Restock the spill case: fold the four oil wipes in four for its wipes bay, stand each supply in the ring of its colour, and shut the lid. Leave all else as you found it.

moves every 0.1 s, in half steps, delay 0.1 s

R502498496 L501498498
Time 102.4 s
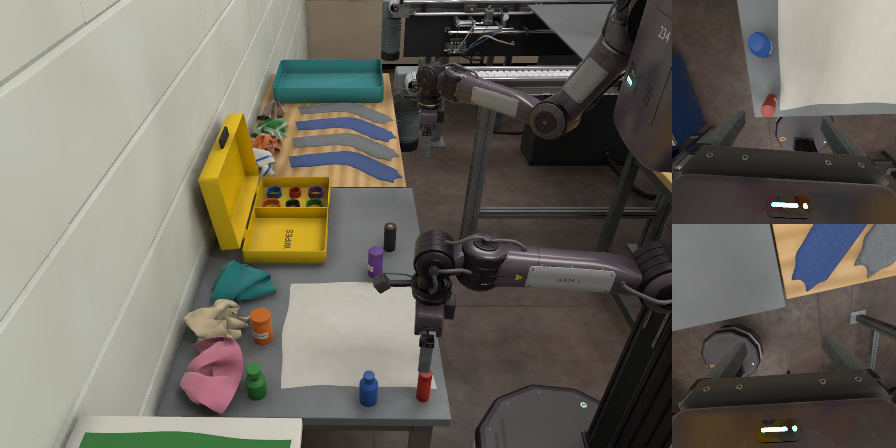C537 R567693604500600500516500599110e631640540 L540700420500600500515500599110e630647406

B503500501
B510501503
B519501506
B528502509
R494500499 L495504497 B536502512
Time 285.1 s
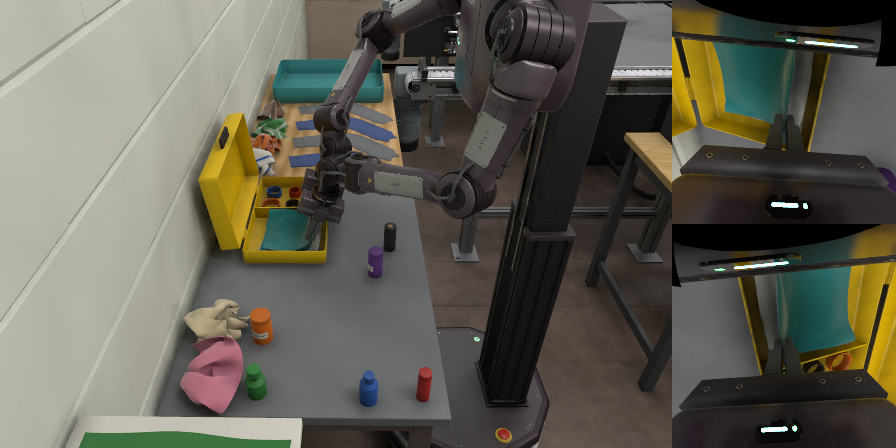C537 R483718556469595501405469504003e530610615 L482718529469595501595531496010e565645468

R513460502e497482514 L514462494
R508462502e496480512 L509462496
R504464505 L503462495
R502462505 L500464491
R501464507 L499464488
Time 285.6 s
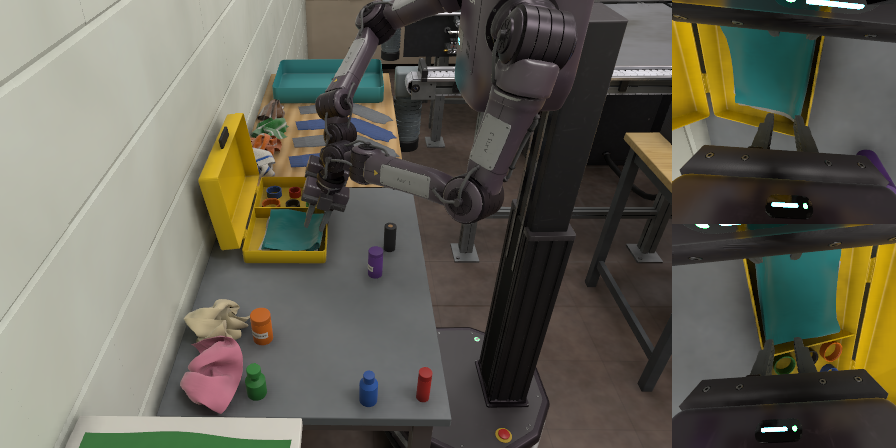C537 R486708557469595501405469504028e530606620 L485708528468595501595532496028e567646465

R503464508 L500464487
R501462512 L501464485
R500462513 L499464484
R499464515 L496464482
R496466516 L496464482
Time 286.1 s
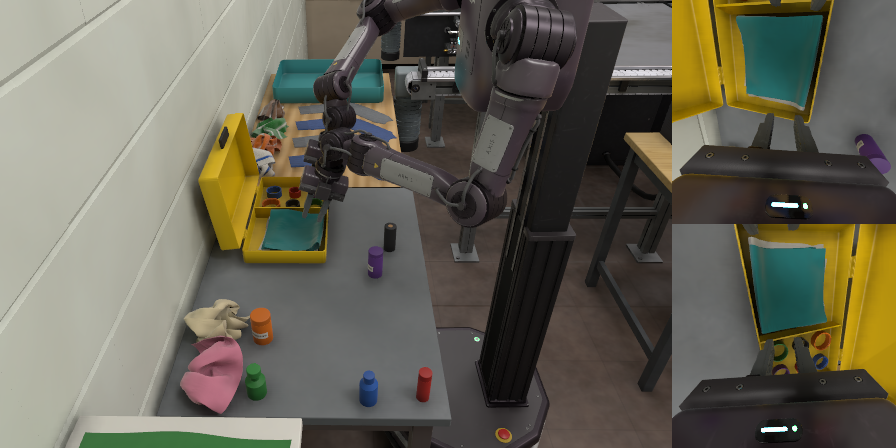C537 R486699559469595501405469504028e532601624 L484699525469595501595531496028e568646462

R496468516 L496468482
R497472514 L496472482
R496478512 L497478485
R498486508 L498484490
R501492503
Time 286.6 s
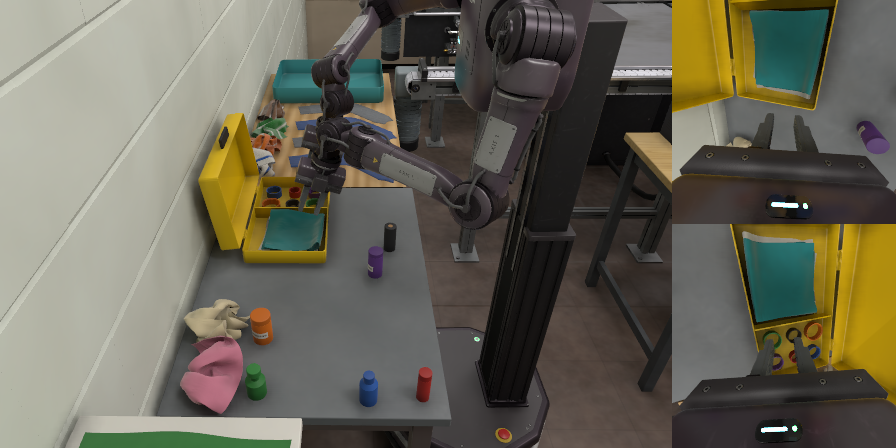C537 R484690564469595501405469504028e533597629 L482690520469595501595531496028e569646461

hold
L501498498
hold
R503498499499502502500 L500498496
R505496503495506504500 L495498484501496498500
R511494505493512510504 L490496468504490497500
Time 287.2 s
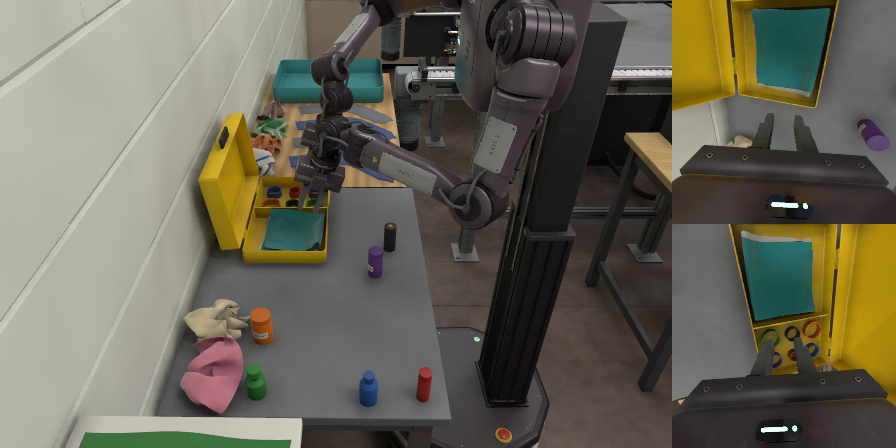C537 R484689565469595501405469505028e534597629 L482689520469595501595531496028e569646461

R515492510492518516500e524496523 L483494453505482494500
R518490514490522520506 L477494443506478492500
R518490514487524520500 L473496439504478493500
R516492513487524520508 L475496440504478493500
R516492513487524520500 L473496443506476492500
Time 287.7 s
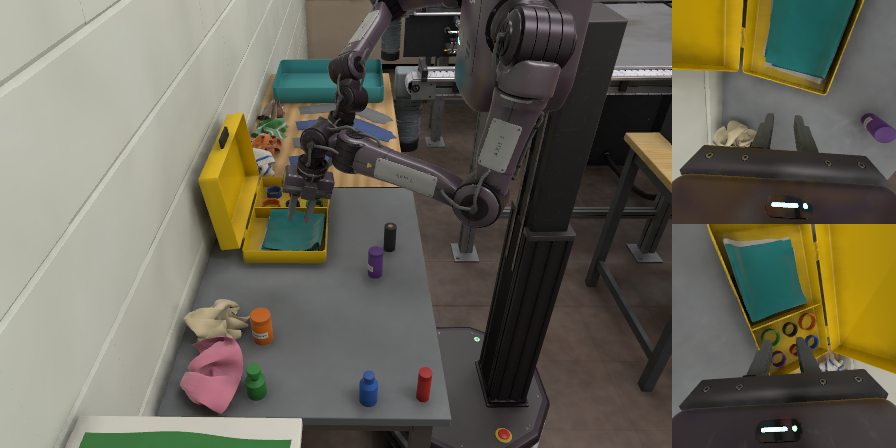C537 R488688568455589499413457524034e542596637 L476689507474597501596526513028e570646464

R517490511486524522500 L474498446506476492500
R515492510486524522500 L475500449504478493500
R515494510486524520504 L476498454504478493500
R514494507481518515500 L475498456505480496500
R515496506476512512500 L474500458503484495500
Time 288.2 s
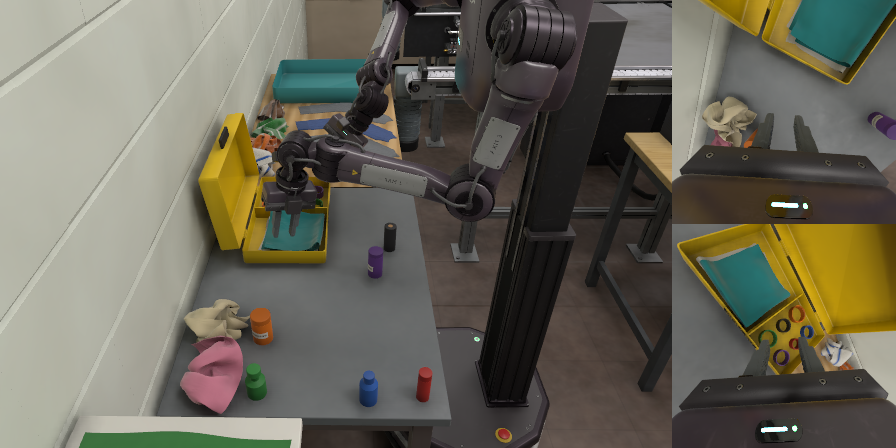C537 R491686572439579501431446549041e552595643 L468688493482598501592517535028e566646469

R515496501469508511500 L474502460503486495500
R515496501467504508503 L474502462502486496500
R515496501465502507500e528484516 L475504465500486496500
R516494499465502507500 L475506465500486496500
R514494498465502507500 L475510465502486496500
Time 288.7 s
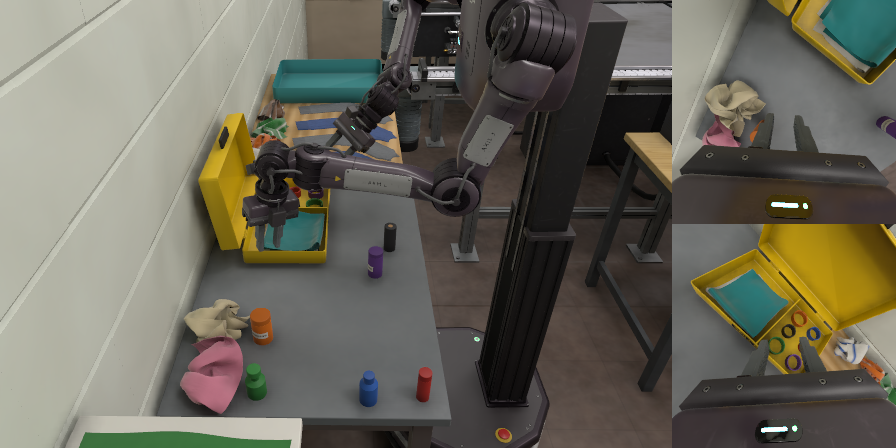C537 R495685573432572484439458568044e560592648 L461689483486599500587512548028e558643470

R514496498465504507503 L474510467502488496500
R513496500465504507500 L476510468500488496500
R513494500467502508500 L477512470500486496500
R513494497467502508500 L476514472502486496500
R513494497468502506503 L476514477502488496500
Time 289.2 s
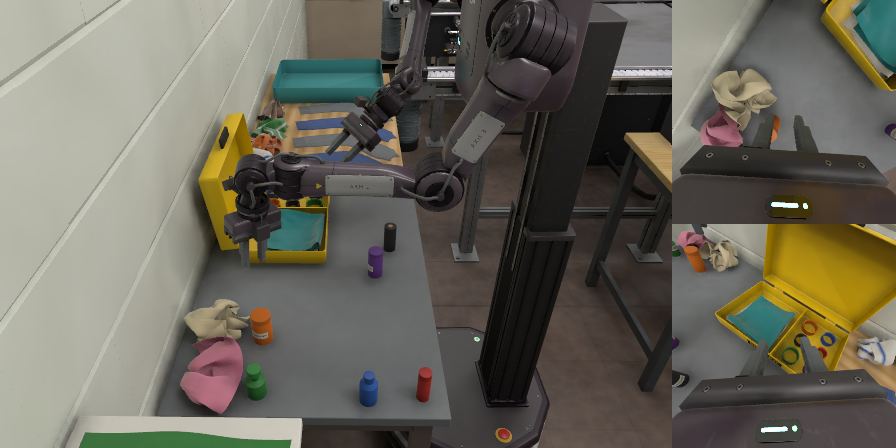C537 R499684573427559464444479580047e567591650 L453693474491600500581507559028e549640469

R513494497470502505500 L479514480501488498500
R510494498473502504500 L482512482501490498500
R508496497480502503500 L488510487501492498500
R506496496487502503500 L491504491501494498500
R504498497494500504500 L497502496
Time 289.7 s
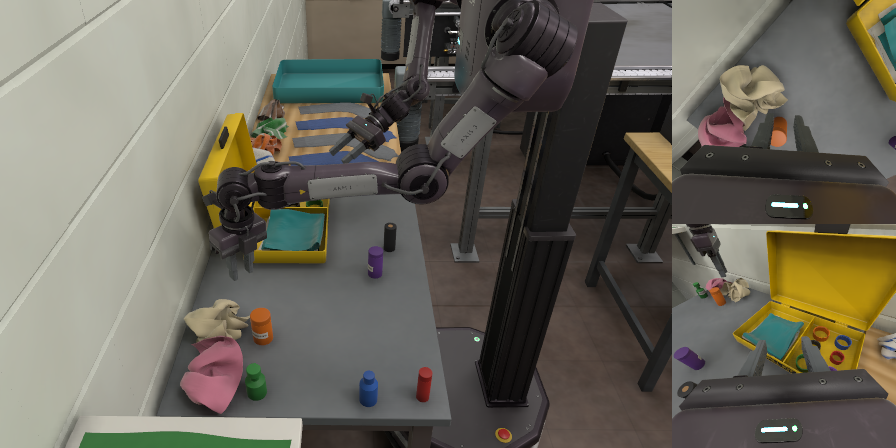C537 R501683573424544452446498584050e568593650 L447697469494600500574504567028e541635469

hold
R504498497500500500500
L504498497
R501500498 L504500497
R501508498e492508498 L504508497e494504504
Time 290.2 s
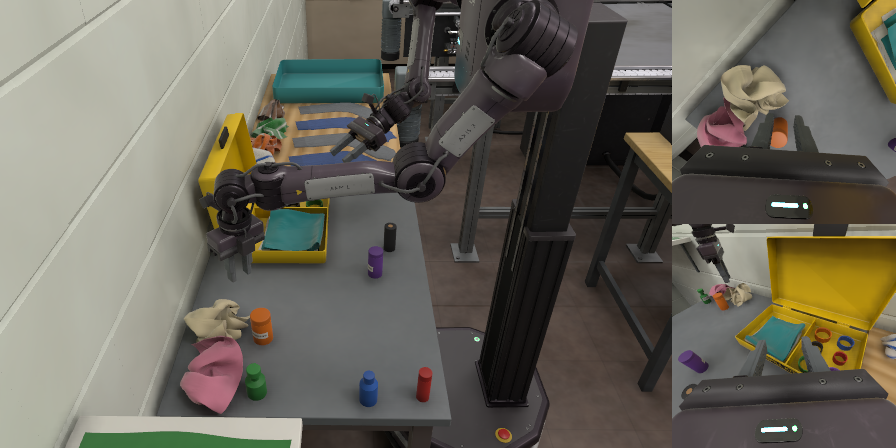C537 R501683573424542451446500584050e568594650 L447697469495600501573503568028e540634469

R501524498e494524499 L501524498e494520504
R501540498e496540498 L501540498e493534501
R503548499e495548497 L501548498e496538500
R504548497e495548497 L503548499e495538502
R502542496e498544499 L504542497e495538502
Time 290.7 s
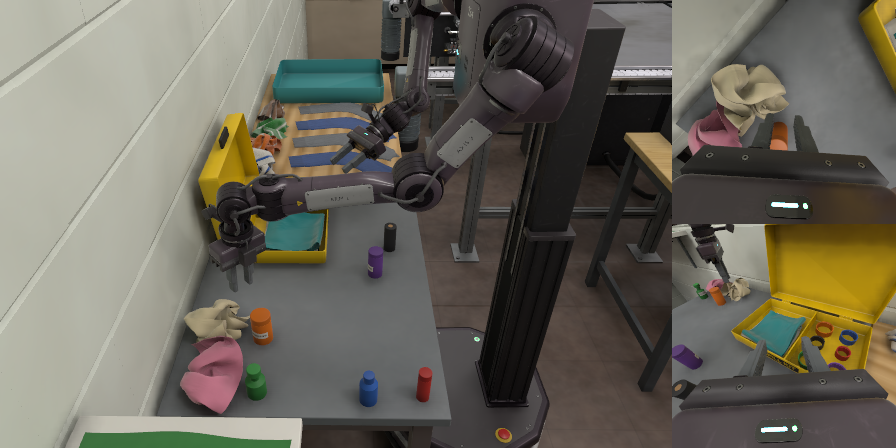C537 R501691573424542451446500584050e567602649 L447706469495600501573503568028e540641469

R501536498e500540500 L503536499e496538500
R503528499e503532504 L503528499e496538498
Re503518504 Le496522500
hold
hold
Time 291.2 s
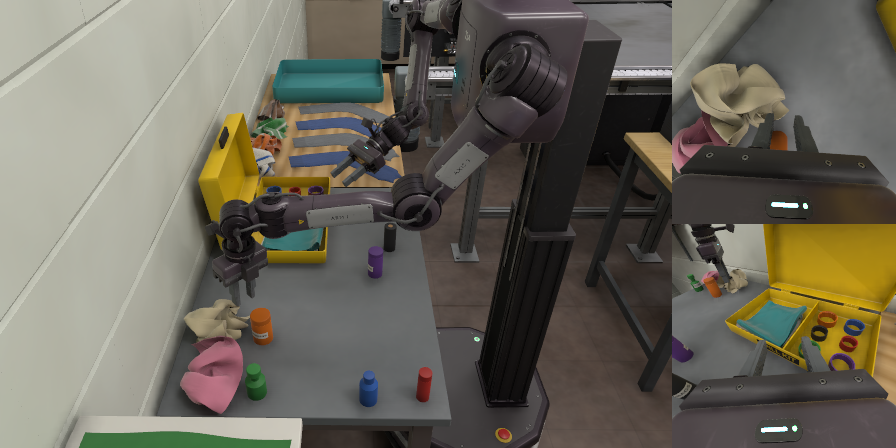C537 R501700573424542451446500584050e568611650 L447715469495600501573503568028e540652470

hold
hold
L502508496
L503516495499500497500
L501524494
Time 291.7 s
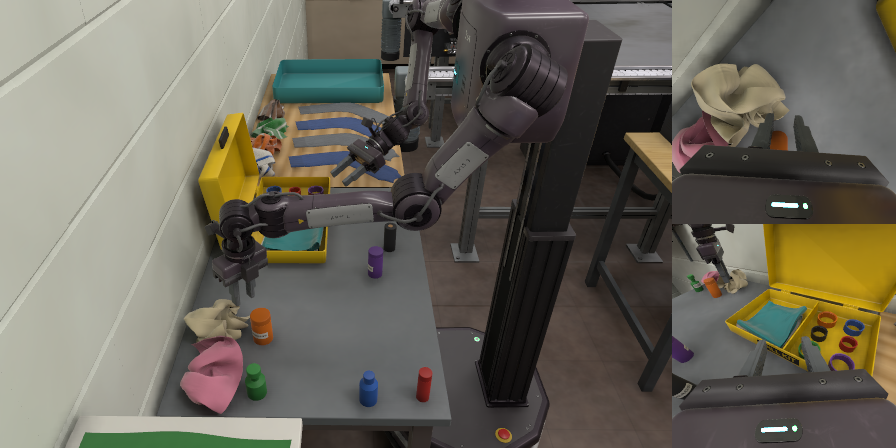C537 R501700573424542451446500584050e568611650 L447715469495600501573503568028e540651470

L501528494500500496500
L503532495
L502530496
L504528497500500500500
L504524500
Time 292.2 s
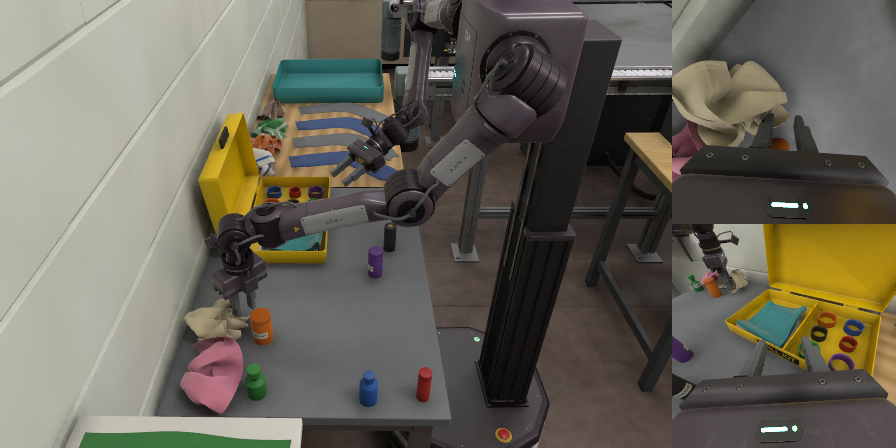C537 R501700573424542451446500584050e568611650 L446723468498600500574501568028e536649469

L503518499
L501510498
L504504497
L504502497
hold
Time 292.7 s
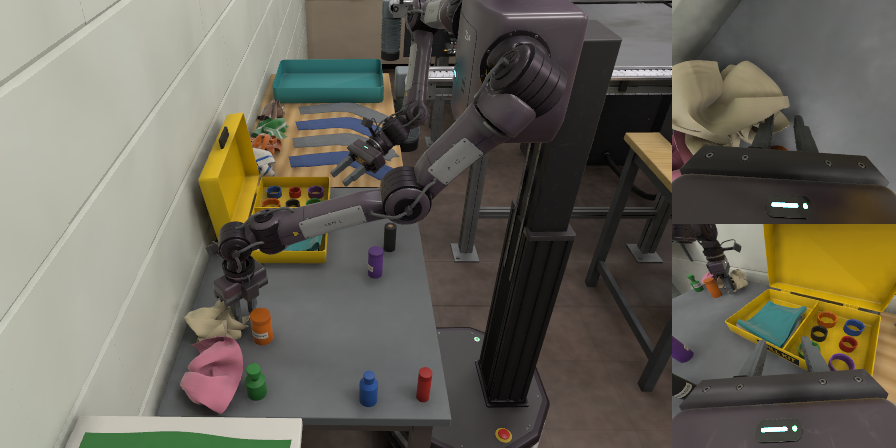C537 R501700573424542451446500584050e568611650 L446728468498600500574501568028e535647469

hold
hold
L504500497
L504504497
L503506499
L503504499500500500496
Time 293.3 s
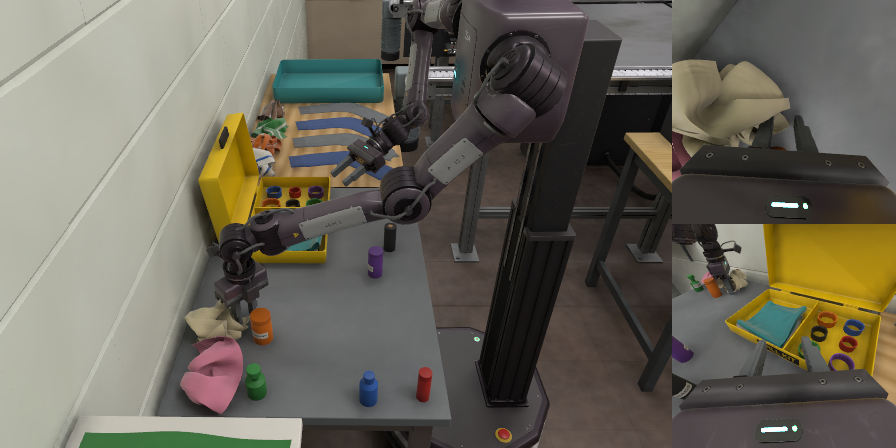C537 R501700573424542451446500584050e568611650 L446729468498600500574501568028e535647469

L504506500
R501500498
hold
L505506498501500498493
hold
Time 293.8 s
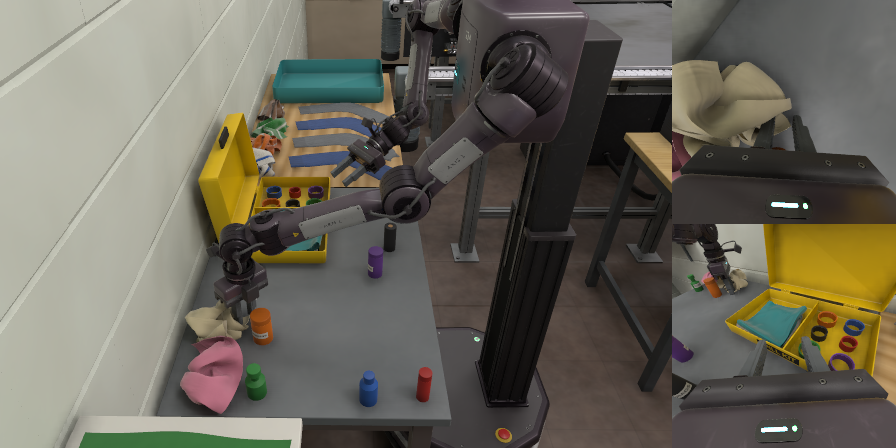C537 R501700573424542451446500584050e568611650 L446729468498600499573502568019e534647469

hold
hold
L506504501501502498492
hold
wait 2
L505506498501500498497
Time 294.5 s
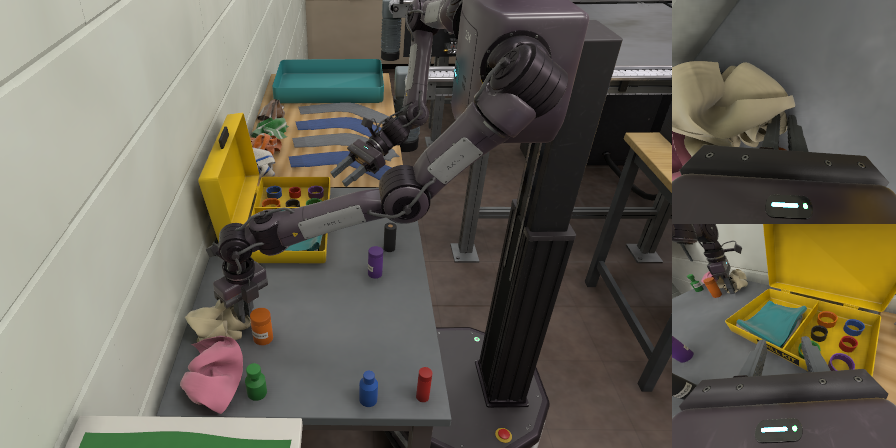C537 R501700573424542451446500584050e568611650 L446729468498600499574502567010e534647469

L505504498
L507504499502500501495
hold
L506504501501500498500
hold
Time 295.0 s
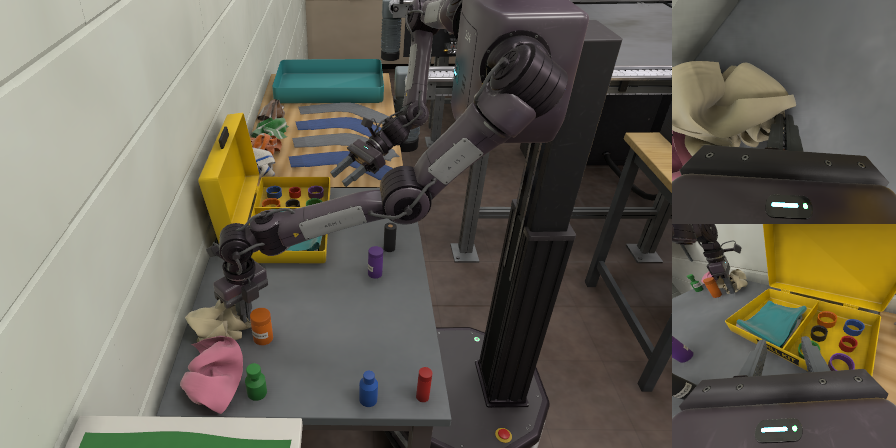C537 R501700573424542451446500584050e568611650 L446729468497600500574502568002e534647469

L507506499
hold
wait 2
L504494500
L504482502
L503466504
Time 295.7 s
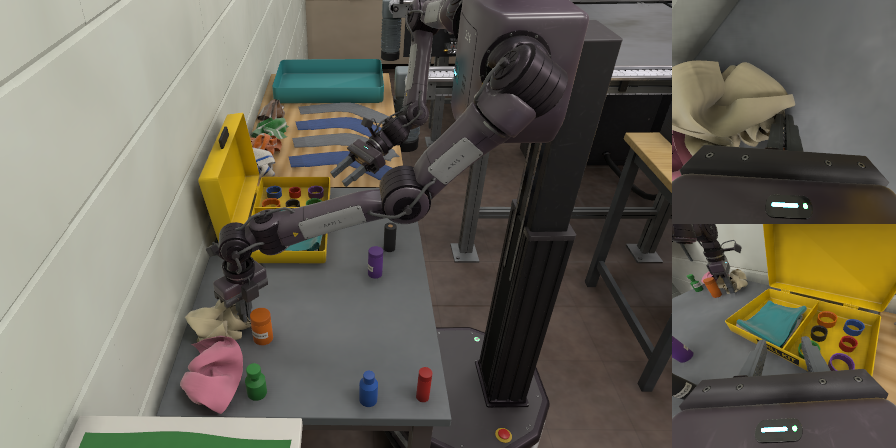C537 R501700573424542451446500584050e568611650 L446728468498600500574502568002e534647469

L502454505
L499450506501502503500
L496450507500504504500
L498454508499506506500
L496454507500506509500
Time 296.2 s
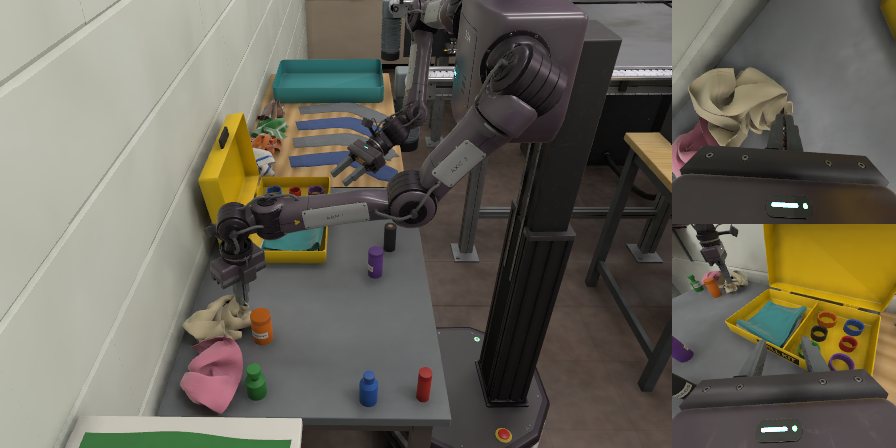C537 R501700573424542451446500584050e568611650 L445716470496600500575504566002e538650470

L496454507500506509500
L495452509500506509500
L497452510500506509500
L496454512500506509500
L496454512500508509500
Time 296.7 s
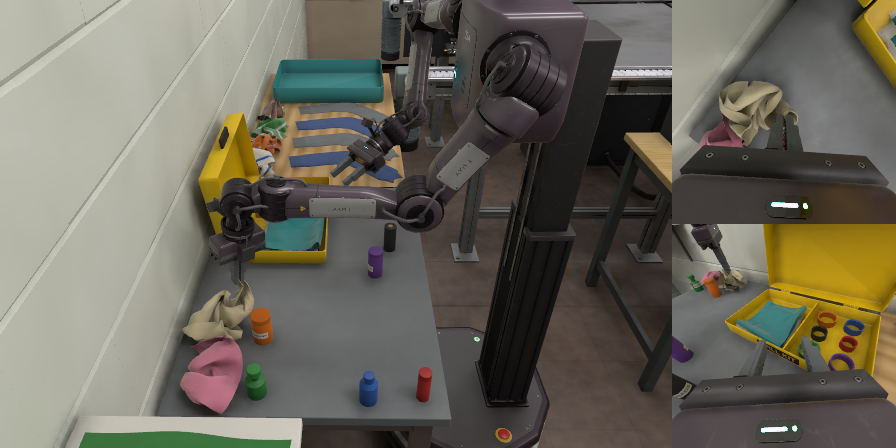C537 R501700573424542451446500584050e568611650 L444703473487599500578511561002e542652470

L495454513500508509500
L497454514500506509500
L497454514500506509500
L497458514500506509500
L496464512501506507500
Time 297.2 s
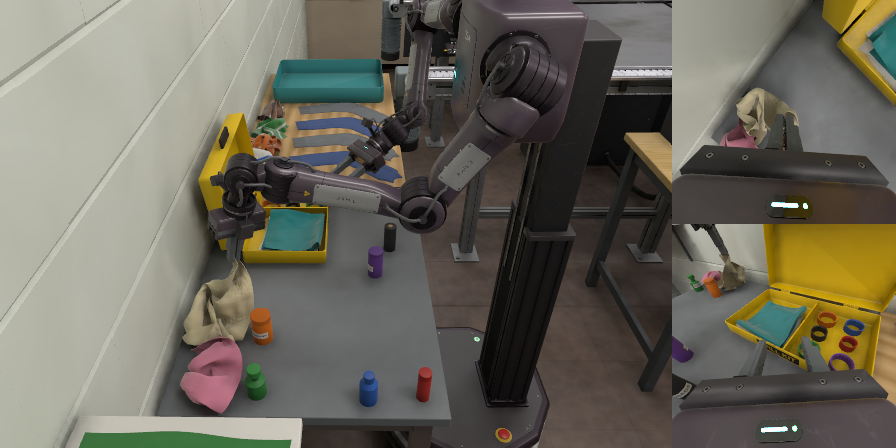C537 R501700573424542451446500584050e568611650 L442690477478598500581518556002e543654470

L497474510502504505500
L499480506500502504500
hold
hold
hold
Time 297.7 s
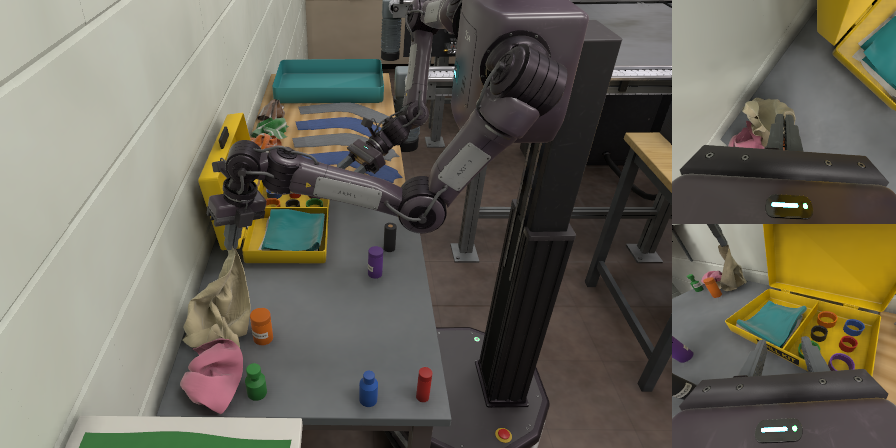C537 R501700573424542451446500584050e568611650 L442685480475597501582521554002e543654470

L503498499
hold
R503492499 L503492499
R503478499e500480500 L501478498e495478502
R502462496e498464499 L502462496e495460502
R502450496e500456500 L504450497e495454502
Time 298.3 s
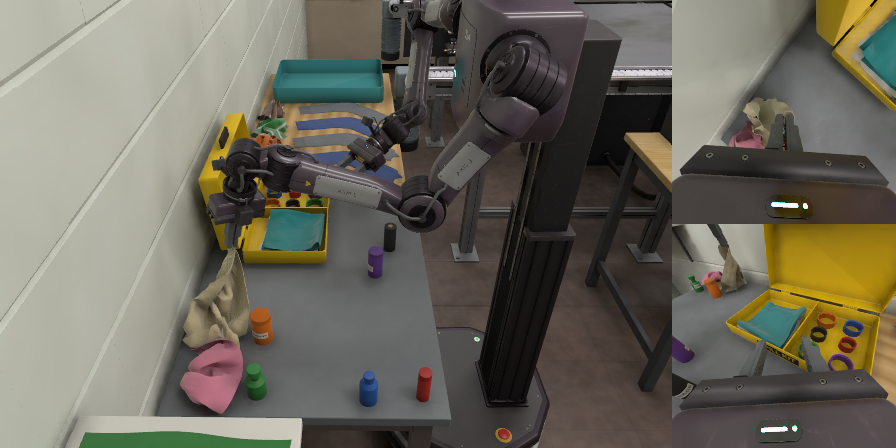C537 R501698573424542451446500584050e568609650 L441683480475597501582521554002e543652470

R504452497e502456501 L504452497e496456500
R503454499e500458500 L502454496e496456500
R501458498e496460498 L501458498e496456503
R501464498e493464496 L503466499e498458504
R501476498e491474495 L503478499e499464502
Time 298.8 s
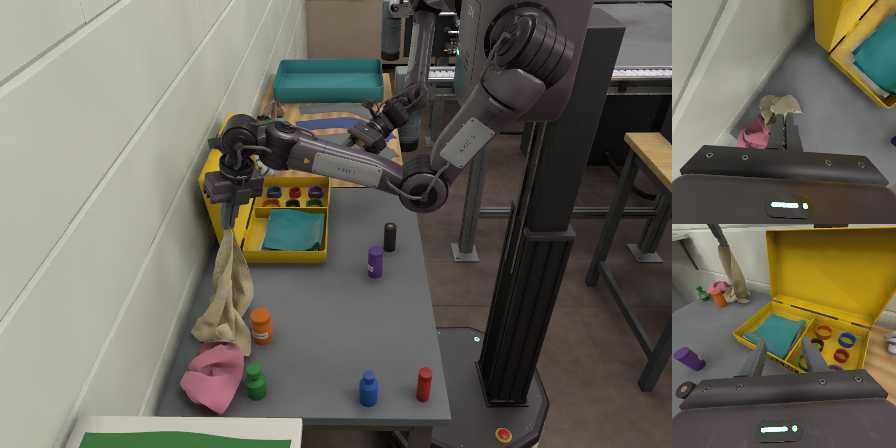C537 R501686573424542451446500584050e568597650 L442670480475597501582521554002e543640470

hold
L502498496
hold
hold
R503498499
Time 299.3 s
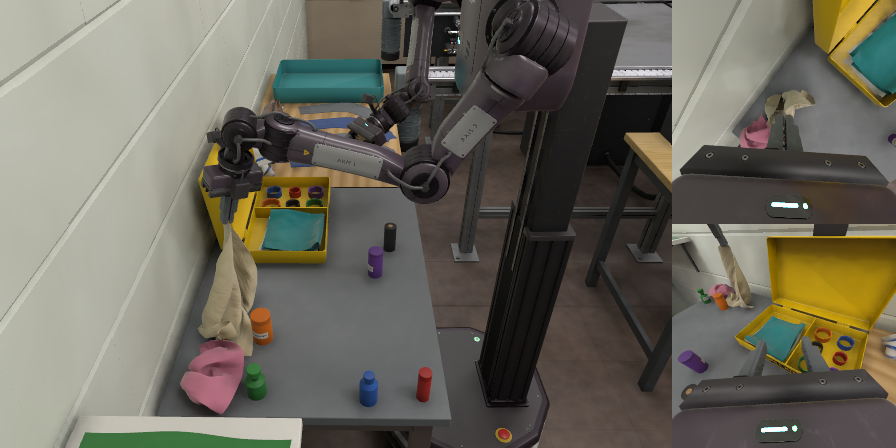C537 R501683573424542451446500584050e568594650 L441668480475597501582521554002e543636470

hold
hold
hold
hold
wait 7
L501486498498504508500
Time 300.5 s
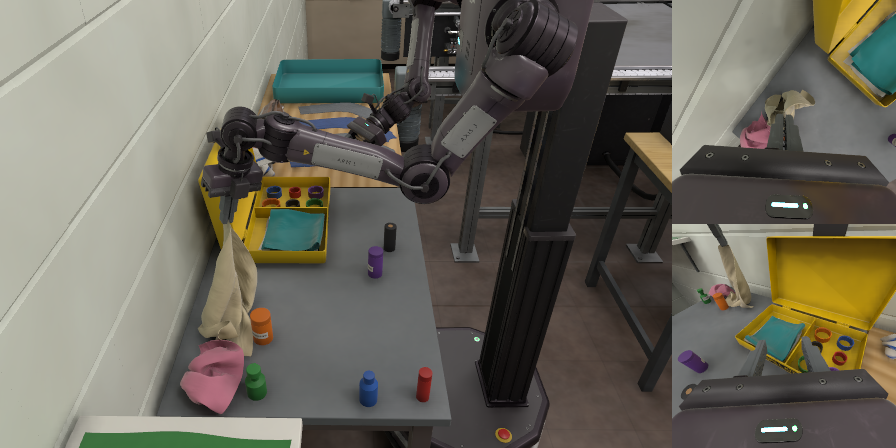C537 R501683573424542451446500584050e568594650 L441668480475597501582521554002e543636470

L500470500496508516500
L497456501495512522500
L497448501494514529500
L497444501493514532500
L498444504493516532500
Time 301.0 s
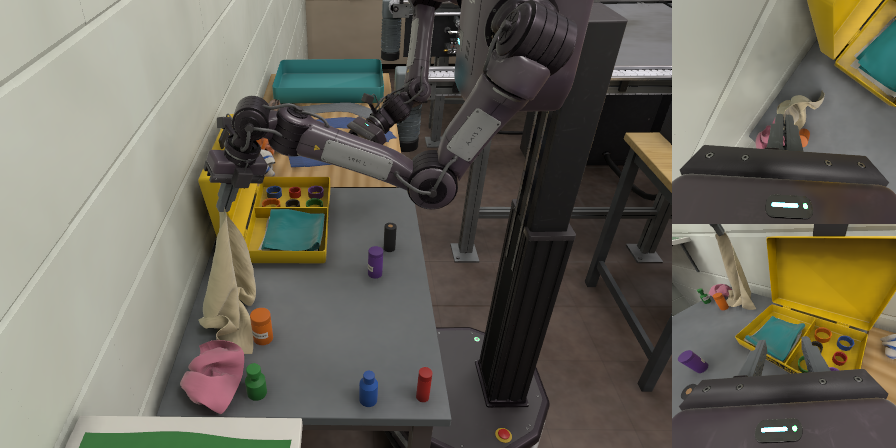C537 R501683573424542451446500584050e568594650 L440661480462593500581533548002e548639469

L497442505493516530500
L498442504493516530500
L500440504492516529500
L504438506491514527500
L505438507491516522500
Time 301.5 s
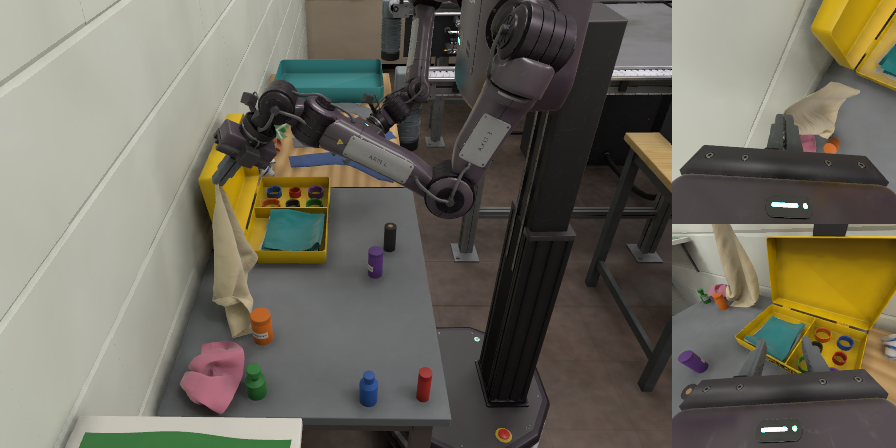C537 R501683573424542451446500584050e568594650 L439643482435576502572562531002e555642465

L506434505491516522500
L510432507491516522500
L513434509489516521500
L517438511490516520500
L517446511490514520500
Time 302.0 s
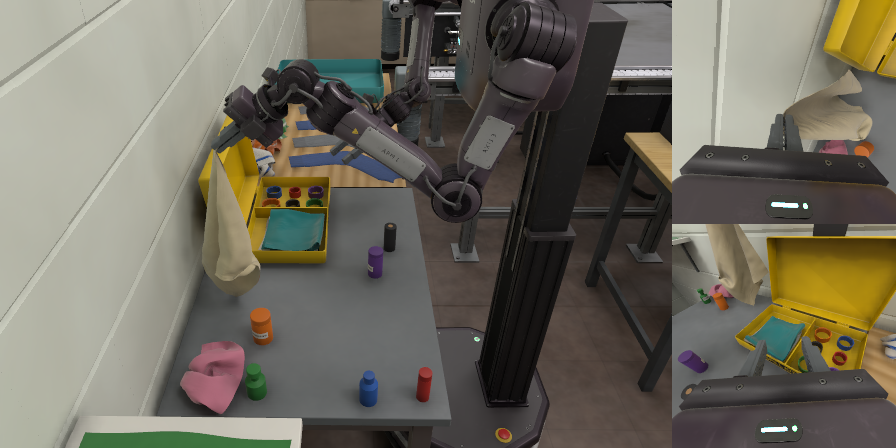C537 R501683573424542451446500584050e568594650 L441625485421561507561578514002e558643464

L519456512491514518500
L521466515491514513500
L524472519494512508500
L528474524496512503500
L533478528497512501500
